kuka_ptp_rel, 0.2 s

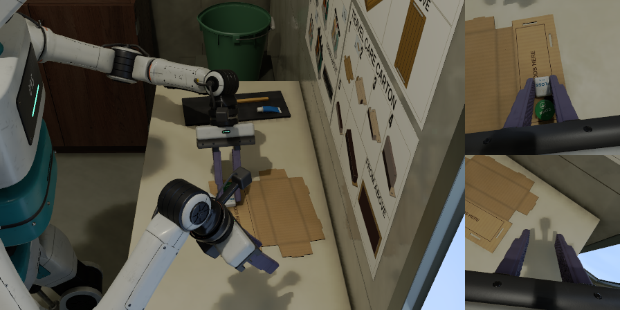R joints 32 45 -20 120 -129 91 18, 524 -244 111, 53 20 -82, 35 -94 0, 45. L joints 55 23 -56 83 -101 79 -45, 507 2 22, -2 -55 -84, -100 3 0, 27. Torso joints 363. Base. Camera 356 -806 853, 14 75 -65, 98 -18 1

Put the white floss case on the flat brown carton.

L: GRIP(37.0)
